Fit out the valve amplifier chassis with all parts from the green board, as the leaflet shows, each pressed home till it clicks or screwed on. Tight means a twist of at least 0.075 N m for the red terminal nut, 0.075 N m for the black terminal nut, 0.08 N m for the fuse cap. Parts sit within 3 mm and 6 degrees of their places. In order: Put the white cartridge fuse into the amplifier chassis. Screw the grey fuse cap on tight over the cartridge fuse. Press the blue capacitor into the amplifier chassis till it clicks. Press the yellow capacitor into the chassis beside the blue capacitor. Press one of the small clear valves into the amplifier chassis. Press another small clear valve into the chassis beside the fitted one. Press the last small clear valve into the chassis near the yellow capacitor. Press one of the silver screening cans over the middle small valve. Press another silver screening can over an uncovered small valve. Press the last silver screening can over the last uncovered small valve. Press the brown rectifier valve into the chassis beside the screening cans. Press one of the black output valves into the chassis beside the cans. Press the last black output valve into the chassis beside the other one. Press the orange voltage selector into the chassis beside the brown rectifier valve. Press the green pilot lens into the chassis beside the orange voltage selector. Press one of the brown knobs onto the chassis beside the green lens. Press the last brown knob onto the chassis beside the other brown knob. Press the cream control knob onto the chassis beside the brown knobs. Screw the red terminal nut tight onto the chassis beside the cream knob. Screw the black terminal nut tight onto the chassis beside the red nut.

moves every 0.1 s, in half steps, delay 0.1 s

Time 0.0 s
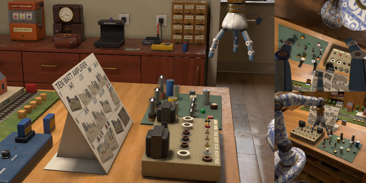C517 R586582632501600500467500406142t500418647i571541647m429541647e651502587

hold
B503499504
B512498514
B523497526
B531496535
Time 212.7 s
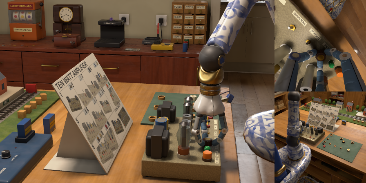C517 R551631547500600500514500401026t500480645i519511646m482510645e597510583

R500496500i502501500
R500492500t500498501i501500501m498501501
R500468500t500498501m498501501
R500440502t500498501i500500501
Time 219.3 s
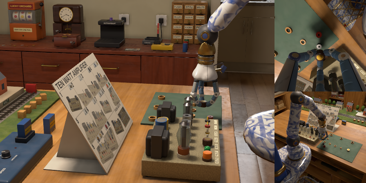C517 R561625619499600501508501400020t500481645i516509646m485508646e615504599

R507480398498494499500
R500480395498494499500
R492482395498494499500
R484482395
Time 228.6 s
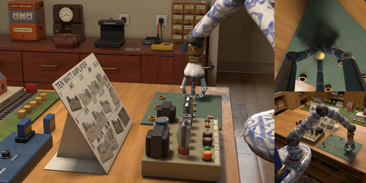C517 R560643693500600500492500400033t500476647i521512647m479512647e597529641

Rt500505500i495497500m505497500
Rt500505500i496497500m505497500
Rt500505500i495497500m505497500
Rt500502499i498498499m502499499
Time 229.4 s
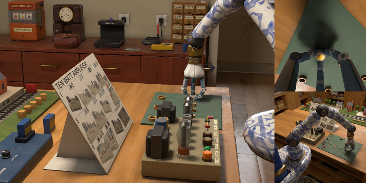C517 R560643693500600500492500400020t500482646i516510646m485510646e597529641

R500494500
R501474494t500517492i479487487m519487488
R502452483t500515492i480487488m518487489
R508444455500498500500
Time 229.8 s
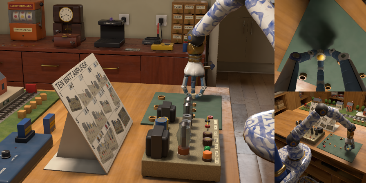C517 R560638691500600500492500400020t500482646i516510646m485510646e598526638

R514448427500496500500t500517492i479487487m519487488
R516464408500494500500
R516480400t500520490i476486485m522486486
R517488397498494499500t500522488i474484482m524485483
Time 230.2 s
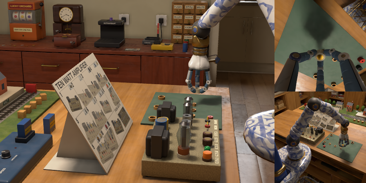C517 R563630676499600501495501400021t500481646i516510646m485509646e603517628

R519490397498494499500t500523488i473483481m526484482
R517490397498494499500
R513490396t500523487
R509490395498496499500
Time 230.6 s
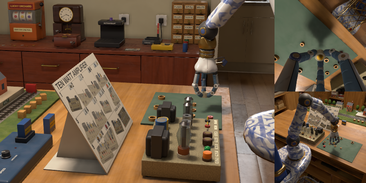C517 R567627651500600501499501400020t500482646i516510646m486509646e611508612

R505490396498494499500
R500490395498494500500
R498490396498494500500m524483482
R494490395498494499500
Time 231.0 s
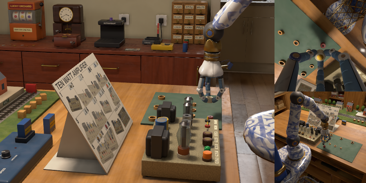C517 R567625631499600501502501400020t500482646i516510646m486510646e616505603

R490490396498496499500
R484490397498496499500
R482490397498494500500
R479490398498494500500
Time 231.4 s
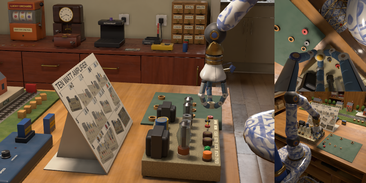C517 R565623609500600501506501400020t500482646i516510646m485509646e620503595

R477490399496494501500
R475490399496494499500
R476492397498494499500
R476500403498496500500
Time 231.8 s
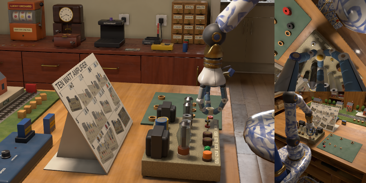C517 R559621585500600501511501401020t500482646i516510646m485509646e618503591

R480508414498496500500
R487514443
R494518473
R496514491t500520489i476484483m521484485
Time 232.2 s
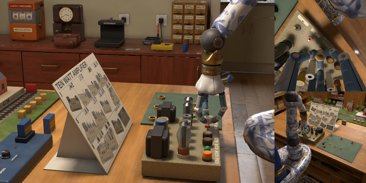C517 R556624572500600501513501401020t500482646i516510646m485509646e612504590

R497506497t500516492i481487488m516486490
R500502498498500500500
hold
hold
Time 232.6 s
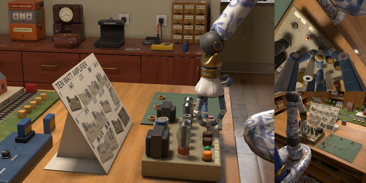C517 R556625571500600500513500401021t500481646i516509646m484509646e611505590

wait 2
R500502502
R502506501
R502508501
R500510502
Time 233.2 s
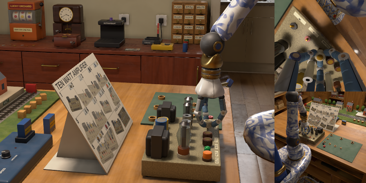C517 R556626572500600500513500401021t500481646i516509646m484509646e610505590

R500510500
R500510500
R500510500
R500512500
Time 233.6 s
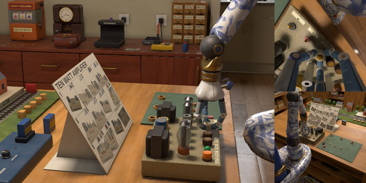C517 R556628572500600500513500401021t500481646i516509646m484509646e608505590

R500512500
R500510502
R500510502i481486488m517487489
R500510500
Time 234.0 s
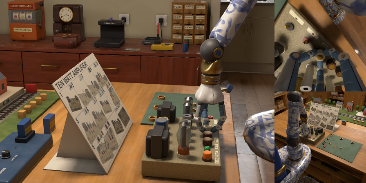C517 R556630572500600500513500401020t500481646i516509646m484509646e606506590

R500512500t500519490i479484486m520486487
R500516500t500521489i477483484m523485485
R500520500t500523487i474482481m525484483
R498500500t500523488i473484481m527485481
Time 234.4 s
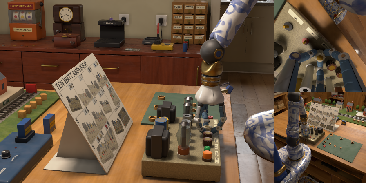C517 R556631572500600500513500401020t500482646i515509645m485509645e605506590

Ri473484482
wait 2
R500502500
hold
Rt500520490i476484484m524485484
Rt500509496i488492494m512493494
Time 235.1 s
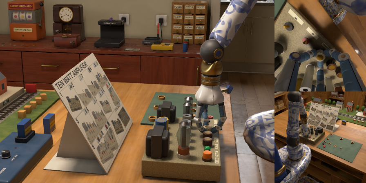C517 R556631572500600500513500401020t500481646i515510646m485509646e606506590

R500500502t500499500i500500501m501500500
Ri500501500m500501500
R500500500i499500500m501500500
Ri499499499m501499499
hold
Ri499499499
Rt500497499i502501499m498501499
R500498500t500496499i503502499m497502499
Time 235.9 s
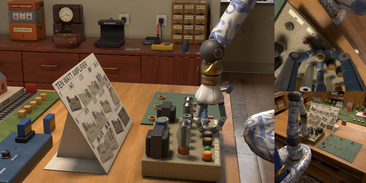C517 R556630572500600500513500401025t500479646i517511646m483511646e606506590

R500496500
R500494502t500499500i502501500m497501500
R504480507t500499501i502500501m498501501
R512458518t500498501i502500501m498500501
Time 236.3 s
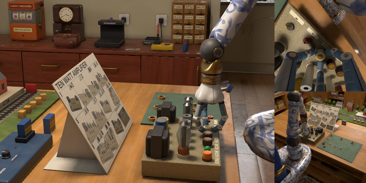C517 R556628572500600500513500401032t500476645i520513646m480512645e608505590

R527456535500510500500t500499501i500499501m500500501
R537470555500526500500t500506498i491494497m509495497
R546488574500534500500t500502500i499499500m501499500
R553500586501536498500t500506498i492495497m507495497
